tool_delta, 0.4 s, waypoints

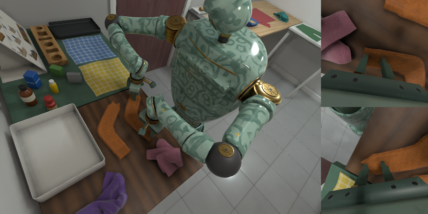R 11 701 606, 3 100 5, -11 5 -99, 35. L 92 695 388, 0 100 1, -75 -1 66, 36. Base. Camera 716, 17 78 61, 98 -21 0

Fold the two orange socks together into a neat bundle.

R499499505500499500501 L500500503500500500500 B500500500
